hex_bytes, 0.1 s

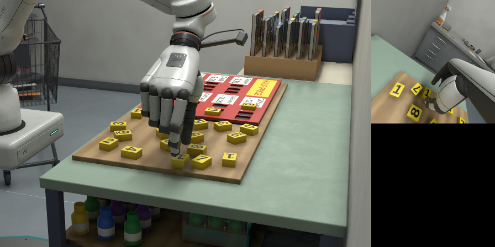R 0 396 1034, -1 100 -3, -30 -3 -95, 28, tips 21 32 176, 21 101 178, 9 61 105, -14 57 94, -30 55 85. Base. Camera 1319, 1 33 95, 100 -2 0

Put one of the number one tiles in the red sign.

7FA802832800800800CB9800800800800800800800800800800800800800800800800800800
